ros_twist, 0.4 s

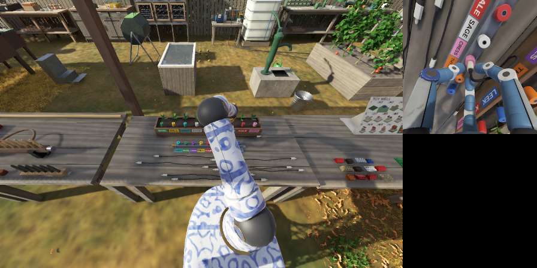R 557 -8 101, 1 0 -100, 100 0 1, 20, tips 0 -19 147, 16 9 147, -16 9 147. Base. Head 0 51. Camera 16 151 826, 63 0 -78, 0 -100 0

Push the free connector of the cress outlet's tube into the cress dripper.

twist: {linear: {x: 0.000, y: 0.000, z: 0.168}, angular: {x: 0.00, y: 0.00, z: 0.00}}
gripper: {position: 0.020}
thumb: {thumb_x: 0.000, thumb_y: 0.002, thumb_z: -0.001}
index: {index_x: -0.002, index_y: -0.001, index_z: 0.000}
middle: {middle_x: 0.003, middle_y: 0.000, middle_z: 0.000}
cmd_vel: {linear: {x: 0.000, y: 0.000}, angular: {z: 0.000}}
head: {pan: 0.00, tilt: 0.00}
